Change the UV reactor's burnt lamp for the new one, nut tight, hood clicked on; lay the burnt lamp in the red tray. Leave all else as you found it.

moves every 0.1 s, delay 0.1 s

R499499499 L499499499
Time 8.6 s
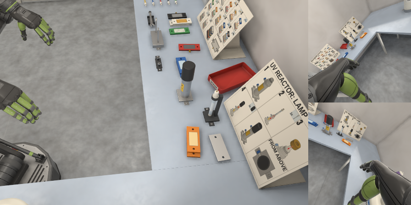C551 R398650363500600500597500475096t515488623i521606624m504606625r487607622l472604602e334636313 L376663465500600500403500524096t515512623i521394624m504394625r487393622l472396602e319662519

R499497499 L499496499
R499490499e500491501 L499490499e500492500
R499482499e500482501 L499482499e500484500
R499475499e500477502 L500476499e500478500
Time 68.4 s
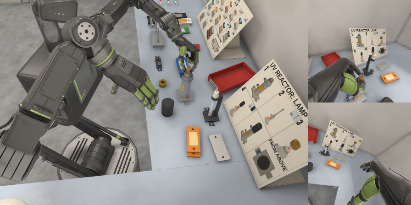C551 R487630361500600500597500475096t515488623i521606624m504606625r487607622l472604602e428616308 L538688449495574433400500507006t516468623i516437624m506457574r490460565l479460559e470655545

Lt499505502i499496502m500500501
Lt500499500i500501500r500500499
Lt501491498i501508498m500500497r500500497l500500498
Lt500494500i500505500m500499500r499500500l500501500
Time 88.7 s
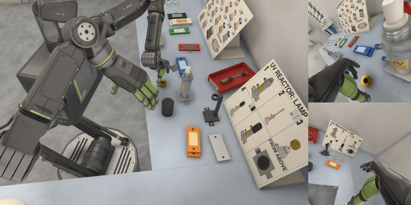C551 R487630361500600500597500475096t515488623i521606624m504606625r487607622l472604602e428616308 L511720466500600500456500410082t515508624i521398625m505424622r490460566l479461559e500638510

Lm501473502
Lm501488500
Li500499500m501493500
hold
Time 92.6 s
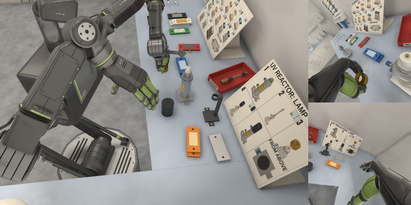C551 R487630361500600500597500475096t515488623i521606624m504606625r487607622l472604602e428616308 L513696465500600500484500401034t515478624i524430625m507430626r491459557l479460552e493624509

L531460478501477501500t501483496e496469461
L540468473500475500500t501481496i499510498m499510497r499499499l500499499e505481453
L543474471500475500500t502478494i498511497m499511496r500499499e511495452
L538480475500478500500l500499499
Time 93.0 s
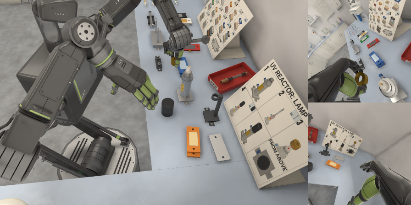C551 R487630361500600500597500475096t515488623i521606624m504606625r487607622l472604602e428616308 L529682454499600500520500402033t515478624i524430625m506430626r490458556l478459551e495615490

L528485482500483499500r500498499
L517489490500489499500t502477494m500511496
L507494497
L502498500500499499500t502476494i499512497m500512496
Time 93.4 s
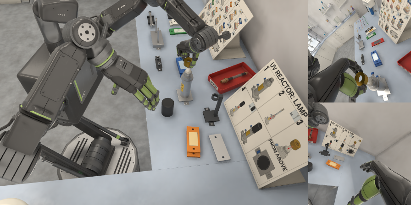C551 R487630361500600500597500475096t515488623i521606624m504606625r487607622l472604602e427616308 L537677448499600500537501407033t515478624i523430625m506430625r490457556l478458550e498618480

hold
L500499501t502477494
Lm500511496
hold
Lt501478494i498511497
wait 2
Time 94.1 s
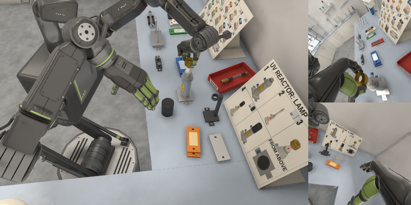C551 R487630361500600500597500475096t515488623i521606624m504606625r487607622l472604602e427616308 L538677448500600500537500407033t515478624i524430625m506430625r490457556l478458550e498618480

hold
L499499501
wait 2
L500505501499500501500
L500512502498500501500
L500514502
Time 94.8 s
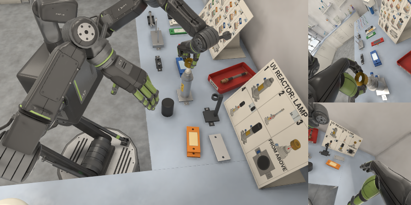C551 R487630361500600500597500475096t515488623i521606624m504606625r487607622l472604602e427616308 L538680449499600499537500407033t515478624i524430625m506430625r490457556l478458550e499619481

L499512501
L499510501
L499509501
L499509500
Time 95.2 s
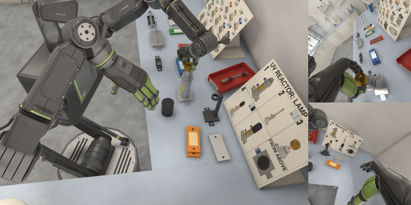C551 R487630361500600500597500475096t515488623i521606624m504606625r487607622l472604602e427616308 L538685449499600499537499407033t515478624i524430625m506430625r490457556l478458550e500621481

L499510500
L499510501
L499509501
L499505501
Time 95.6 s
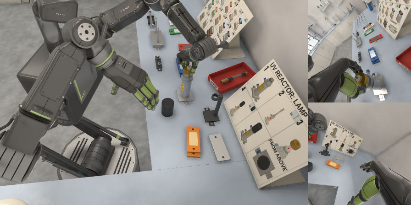C551 R487630361500600500597500475096t515488623i521606624m504606625r487607622l472604602e427616308 L538690449499600499537499407033t514479624i524431625m506430625r490457556l478458550e502623481

L499502501
Lt503475493i499511497
L500502501499500501500
hold
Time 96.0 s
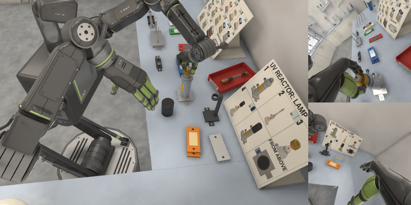C551 R487630361500600500597500475096t515488623i521606624m504606625r487607622l472604602e427616308 L538690449498600498537499407033t514479624i524431625m506430625r490457556l478458550e502624481

hold
L499500501501507499500e498495498
L499499500502516498500
L499500500501533498500
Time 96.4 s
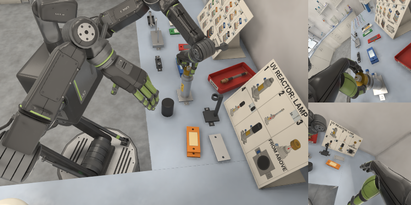C551 R487630361500600500597500475096t515488623i521606624m504606625r487607622l472604602e428616308 L538690448499600500527500404033t515479624i524431625m506430625r490457556l478458550e501622481

L499500501499549499500t503475493i498512497m500512496e490488520
L499500501499557499500
L499501501500559499500
L499501500499559499500
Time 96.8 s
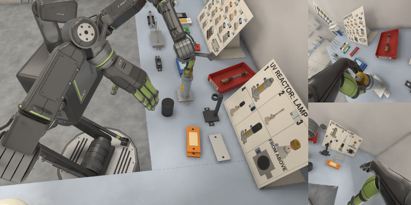C551 R487630361500600500597500475096t515488623i521606624m504606625r487607622l472604602e428616308 L538690448500600500449500414033t516478624i524430625m506430625r490457556l478458550e496618493

L499501500499558500500e489515553
L499501500499558500500
L499501500499557499500
L499501500499555499500e480525549
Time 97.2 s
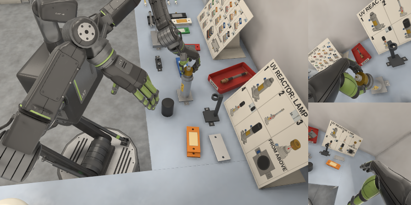C551 R487630361500600500597500475096t515488623i521606624m504606625r487607622l472604602e428616308 L538690448500600500401500483033t516478624i524430625m506430625r490457556l478458550e490626517

L498501500499552499500
L498501500499548499500t501475493i498513497
L499501500499543500500
L499501500500541500500
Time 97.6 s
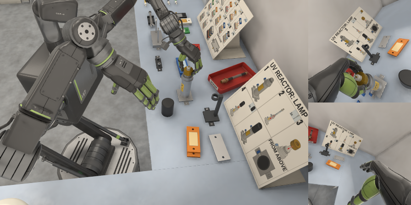C551 R487630361500600500597500475096t515488623i521606624m504606625r487607622l472604602e428616308 L538691448500600500415500553033t516478624i523430625m506430625r490457556l478458550e484637530

L499500500500540500500e501523509
L499500500499539500500e507528504
L499500501499540500500t500476493e511529499
L499500501499544500500
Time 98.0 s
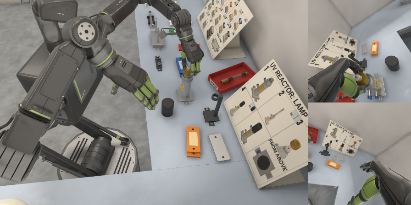C551 R487630361500600500597500475096t515488623i521606624m504606625r487607622l472604602e427616308 L538691448501600501460500592033t516478624i523430625m506430625r490457556l478458550e486647532

L500500501500547500500
L500499501500550500500
L500499501500555500500t500477494
L500499501500557501500e530501457
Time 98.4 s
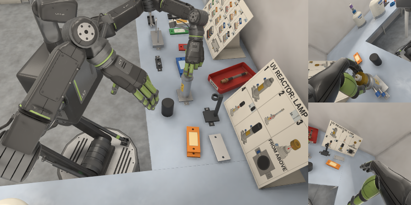C551 R487630361500600500597500475096t515488623i521606624m504606625r487607622l472604602e427616308 L538691448501600500534499594033t516478624i523429625m506430625r490457556l478458550e496651522

L500499501500558501500
L500499501500556500500
L499499501500553500500t500479494m501512496e519496454
L499499501501546500500e512488461
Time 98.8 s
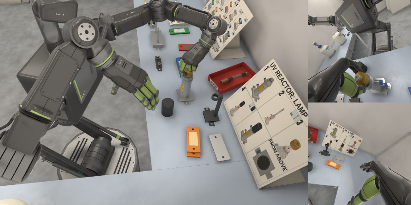C551 R487630361500600500597500475096t515488623i521606624m504606625r487607622l472604602e428616308 L538691448500600499593500538033t515478624i523430625m506430625r490457556l478458550e507651502

L500499501501534500500e505480471
L500498501501521500500e500480482
L499498501500509500500
hold
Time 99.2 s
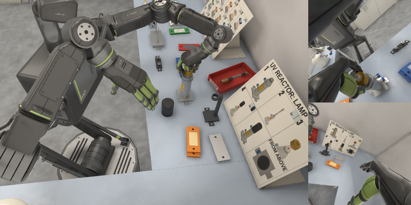C551 R487630361500600500597500475096t515488623i521606624m504606625r487607622l472604602e427616308 L538691448500600500600500503033t514478624i523430625m507429625r490457556l478458550e508645494

Lt502477495
hold
L500499501t502484497i499509498m500509498
Lt500495499i500503499m500503499
L499498501t500501500i500499500m500499500
L499498501501498500500t500504500i500497500m500497500
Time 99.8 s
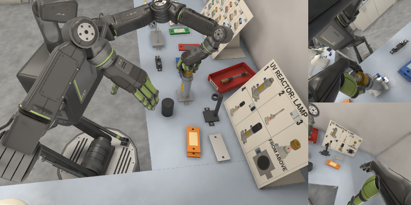C551 R487630361500600500597500475096t515488623i521606624m504606625r487607622l472604602e427616308 L538691448500600500600500504035t514479624i524429625m507428626r490457556l478458550e508645494

L499499501500491500500t500505500i499494500m500494500
L499499500500470499500t501508500i499491500m500492499r500501502l500501501e494499521
L499499500500451500500t501505500i500494500r500502506l500502505
L499499501500443501500t501502500m499497500r500502504l500502504e481499546
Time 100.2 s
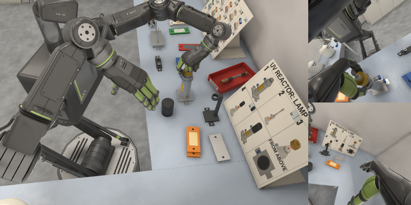C551 R487630361499600500597500475096t515488623i521606624m504606625r487607622l472604602e427616308 L538691448500600501590499544050t514486624i523421625m507420625r490458558l478459552e505645503

L499499501500441501500m499500500r500502506l501501506
L499498500499441500500r500501505e470495549
L499498499499442500500m500501500r500501505l501500504
L498499499499445500500r500500502
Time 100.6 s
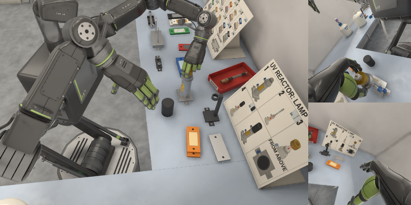C551 R487630361500600500597500475096t515488623i521606624m504606625r487607622l472604602e427616308 L538691449500600501523499597050t515486624i524421625m506420625r490460565l479461558e493643523

L498500499499451500500r500500501e474492526
L498499499499455500500r500500501
L498498498500459500500
L498499498500461500500
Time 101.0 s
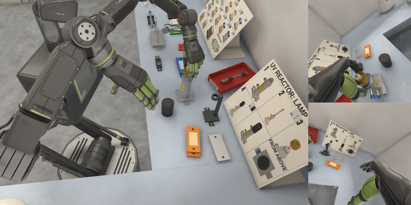C551 R487630361499600500597500475096t515488623i521606624m504606625r487607622l472604602e428616308 L538691449500600501456499590050t515486624i524421625m506421625r490460566l479461559e484638531

L499499499500462500500
L499499500500463500500e498488496
L499499500500463500500e505498494
L499499500500460501500e513505490
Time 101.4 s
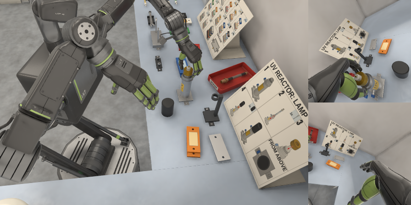C551 R487630361500600500597500475096t515488623i521606624m504606625r487607622l472604602e428616308 L538691449500600500415500552050t515486624i524421625m506421625r490460566l479461559e483634530

L500499500500455501500e521507482
L500499500501450500500
L500499500501445500500
L500498499501442501500
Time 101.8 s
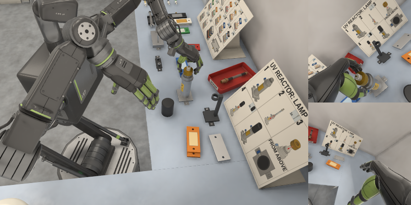C551 R487630361500600500597500475096t515488623i521606624m504606625r487607622l472604602e428616308 L538691449500600499402500481050t515486624i524421625m506421625r490460566l479461559e492632518

L499499499501441501500e521478445
L499499500501440501500
L499498501501440501500e514491451
L498499501501440502500e509491453
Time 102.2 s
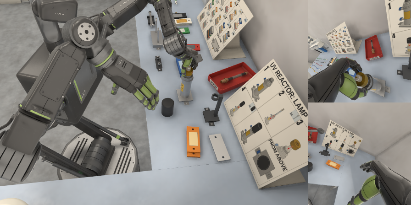C551 R487630361500600500597500475096t515488623i521606624m504606625r487607622l472604602e428616308 L538691449501600499453500412050t515486624i524421625m506421625r490460566l479461559e500626497

L498499500501441502500e503488456
L498498500501444501500
L499498500500459500500e504503481
L499499501500477500500
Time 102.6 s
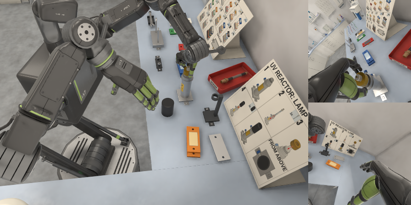C551 R487630361500600500597500475096t515488623i521606624m504606625r487607622l472604602e427616308 L538690448500600500529500404050t515486624i524421625m506421625r490460566l479461559e502624483

L499499501500490500500e500498494
hold
hold
hold
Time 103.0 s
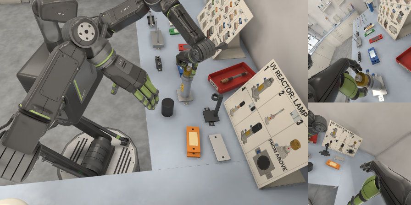C551 R487630361500600500597500475096t515488623i521606624m504606625r487607622l472604602e427616308 L538690448500600500537500407050t515486624i524421625m506421625r490460566l479461559e502623481

Lt500494500i500506500m500506500
Lt500496500i500502500m500502500
Lt501483497i499508499m500508498r500500498l500500499
Lt500496500i500505500m500505500r500500499l500500501
Lt500502500r500500501
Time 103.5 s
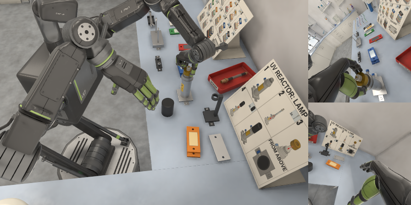C551 R487630361500600500597500475096t515488623i521606624m504606625r487607622l472604602e427616308 L538690448500600500537500407038t515479624i523426625m506426625r490460565l479461559e502624481

Lt500501500i500499500m500499500r500500501
Lt501483497i499506499m500506498r500500499l500500499
Lt503468490i498514496m500513495r500500497l501500497
Lt504460485i498519495m499517494
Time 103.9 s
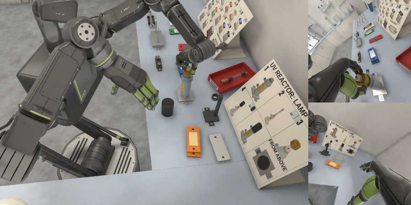C551 R487630361500600500597500475096t515488623i521606624m504606625r487607622l472604602e427616308 L538690448500600500537500407035t515479624i523429625m506429624r490460565l479461559e502624481

L499499501500504500500m499517494r500500497l501500497
L499499502500512500500t503462485i498520494m499518493r500500497
L499499502499530500500t503464487i498519495m500517494l500500498
L499499502499549500500t502467488i499517495m501515495r500500497l500500498e490489519
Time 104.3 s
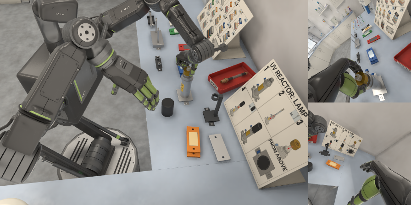C551 R487630361500600500597500475096t515488623i521606624m504606625r487607622l472604602e427616308 L538690448500600500524500403032t516477624i523429625m505430624r490460562l479461556e501622483

L499500502500558499500t502470490i499515496m501513496l500500498
L499500501500559499500t501473492i499513497m500512497r500499497l500499498
L500500501499559499500t501476493i498511497m500510497l500499498e487499543
L500501501499559500500t501478494i498510498m500510497r500499498l500499498
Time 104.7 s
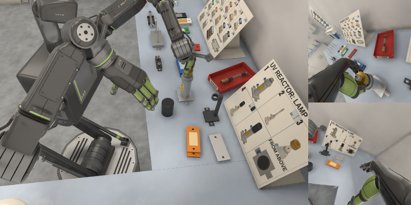C551 R486630361500600500597500475096t515488623i521606624m504606625r487607622l472604602e428616308 L538690448500600500443500418033t515477624i524430625m506429625r490460559l479460553e495619498

L499501501499558500500t501480495m500509497l500499498e483512553
L499501500499558499500i499509498r500499499e484528557
L499501500499556499500t501479495i499510498l500499499
L499501500499553500500t501476493i499512497m500511496r499499499
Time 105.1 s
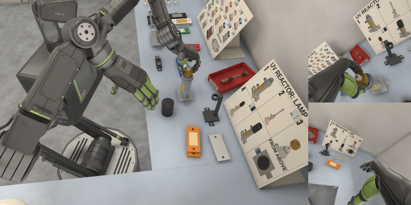C551 R487630361500600500597500475096t515488623i521606624m504606625r487607622l472604602e428616308 L538691448500600501400500491033t515478624i523429625m506429625r490459557l478459551e488629521

L499501500499548500500t501474492i499513496m500512496r499499499
L499501500499543500500
L499500500499540500500t502473492m500513496r500499499e492517516
L500500500499540500500t503472492i498514497
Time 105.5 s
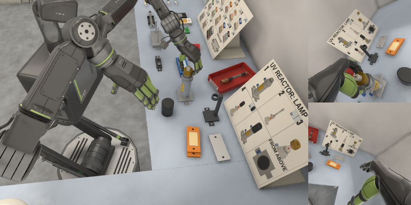C551 R487630361500600500597500475096t515488623i521606624m504606625r487607622l472604602e428616308 L538691448500600501418499558033t515477624i524429625m506429625r490458556l478458551e484639531

L500500500499540500500t503472491e505525505
L500500500499541500500e511529500
L500500501499543500500t503473492i498513497
L500500500499546500500t502474493m500512496
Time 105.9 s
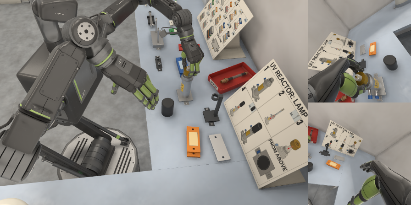C551 R487630361500600500597500475096t515488623i521606624m504606625r487607622l472604602e427616308 L538691448500600501466499594033t515477624i524429625m506429625r490457556l478458551e488648531

L499499500500549500500t501476493i498513497
L499499500500554499500
L499499500500558499500t501478494i499512497m500511497e530500458
L499499500500558500500
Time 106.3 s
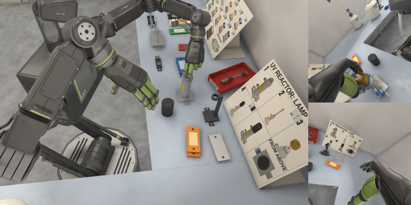C551 R487630361500600500597500475096t515488623i521606624m504606625r487607622l472604602e428616308 L538691448500600500541500591033t515477624i523429625m506429625r490457556l478458551e499651518

L499499501500559500500m500511496
L499499501500559499500t501479494e521496450
L499499500500551499500e513488458
L499499500501534500500e505482471
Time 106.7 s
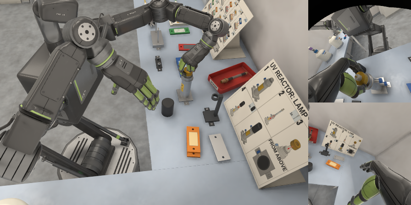C551 R487630361499600500597500475096t515488623i521606624m504606625r487607622l472604602e427616308 L538691448500600499596500527033t515477624i524429625m506429625r490457556l478458551e508649498

L499499501501518500500t502476493i498512497m500512496e501484484
hold
hold
L499499501500500500500
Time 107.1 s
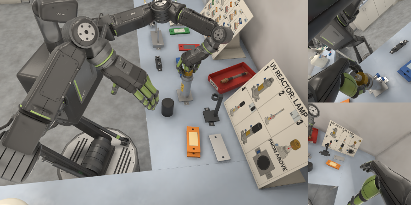C551 R487630361500600500597500475096t515488623i521606624m504606625r487607622l472604602e427616308 L538691448500600500600500504033t515477624i523429625m506429625r490457556l478458551e508645494

hold
Lt501486497i499507498m500507498
Lt500499500i500501500m500501500
L499499501500499500500t500502500i500498500m500498500
L499499501500497500500t500504500i500496500m500496500
L499499501500486500500t500507500i500492500m500492500r500501502l500501501
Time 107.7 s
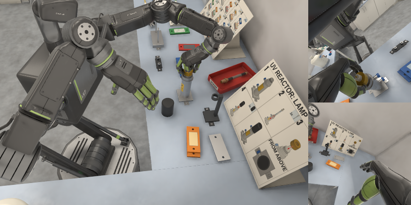C551 R487630361500600500597500475096t515488623i521606624m504606625r487607622l472604602e427616308 L538691448500600500600500506038t515480624i524427625m506427625r490457556l478458551e508645494

L499499501500464500500t500507500m500492500r500501504l500502504e492499526
L499499500500448500500t500505500i500496500m500496500l501503504
L499499501500441500500t500501500r500501506l501501505e479499549
L499499500499440500500
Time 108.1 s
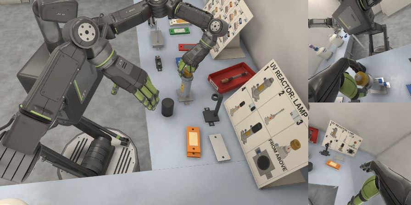C551 R487630361500600500597500475096t515488623i521606624m504606625r487607622l472604602e427616308 L538691449500600501574499567051t515486624i524421625m506420625r490459560l478461555e502644510

L499498500499440500500r500500504l500500503e469495548
L499498499499443500500r500500502
L498499499499447500500r500500502l500500502
L498499499499452500500e475491524
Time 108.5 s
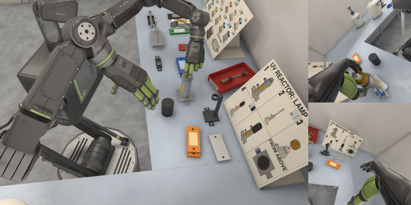C551 R487630361500600500597500475096t515488623i521606624m504606625r487607622l472604602e427616308 L538692449500600501498499600050t515486624i524421625m506420625r490459564l478461558e490643527

L499499499499456500500
L499499499499460500500r500501501
L498499499500461500500
L498499499500462501500
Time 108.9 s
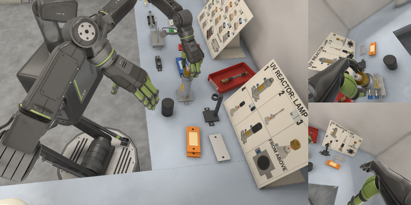C551 R487630361499600500597500475096t515488623i521606624m504606625r487607622l472604602e428616308 L538692449500600500440500580050t515486624i524421625m506420625r490460566l478461559e482637532

L499499499500462501500e501491495
L499499499501462500500e509501492
L500499500501458500500e517507487
L501499501500452500500e522502478
